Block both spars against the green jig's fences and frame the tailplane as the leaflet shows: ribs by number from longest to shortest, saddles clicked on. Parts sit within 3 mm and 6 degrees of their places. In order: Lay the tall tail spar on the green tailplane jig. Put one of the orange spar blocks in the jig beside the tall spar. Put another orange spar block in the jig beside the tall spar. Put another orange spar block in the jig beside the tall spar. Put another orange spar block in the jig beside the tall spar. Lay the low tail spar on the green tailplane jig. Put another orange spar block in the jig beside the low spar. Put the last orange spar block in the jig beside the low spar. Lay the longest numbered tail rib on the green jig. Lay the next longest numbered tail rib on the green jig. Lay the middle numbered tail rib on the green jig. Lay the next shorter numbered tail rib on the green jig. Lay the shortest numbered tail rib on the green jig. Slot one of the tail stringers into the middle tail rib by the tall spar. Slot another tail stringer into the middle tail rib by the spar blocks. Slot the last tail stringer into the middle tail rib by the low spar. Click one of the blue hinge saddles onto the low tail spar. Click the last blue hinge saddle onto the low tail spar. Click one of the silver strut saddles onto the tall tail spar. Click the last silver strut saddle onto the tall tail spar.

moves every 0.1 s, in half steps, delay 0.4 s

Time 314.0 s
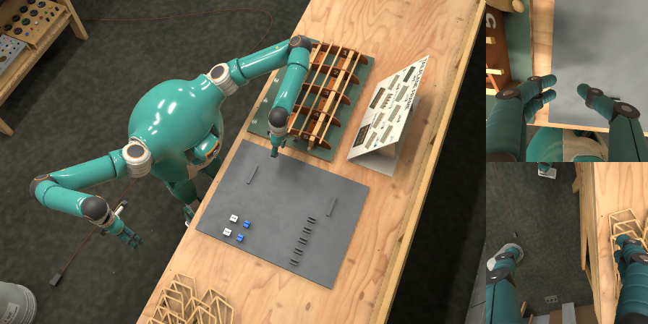C563 R378860370505600498584495447126t500425646i512574647m488574647e315835402 L512892463500600502468501405028t500523645i512478647m488478647e534826535

L470500441500462500500
L472500441500462500500
L473500439498462500500e475486439
L471500439498462500500
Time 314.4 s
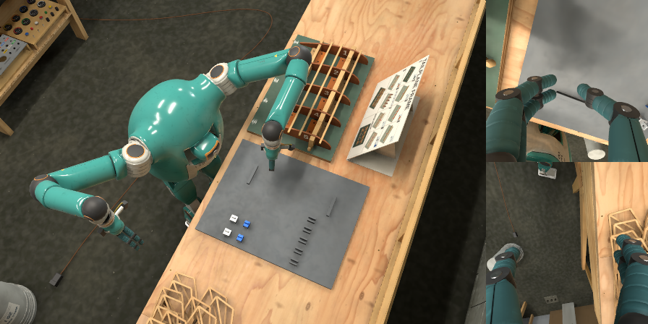C563 R378860369505600498585495447126t500425646i512574647m488574647e315835402 L506892450500600501496501400028t500523645i512478647m488478647e533823519

L470500441498464500500
L470504441500464500500
L472502441500462500500
L472504441498462500500
